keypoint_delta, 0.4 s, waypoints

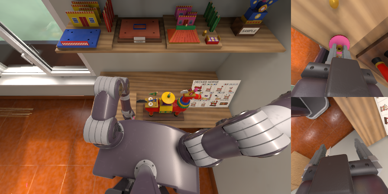R 464 752 137, 1 100 1, 51 -2 86, 94. L -141 1006 298, 0 100 1, 86 -1 50, 21. Base. Camera 1073, 0 89 46, 100 0 0

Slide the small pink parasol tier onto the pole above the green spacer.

R500500500 L531363509495500497503500501 B500500500
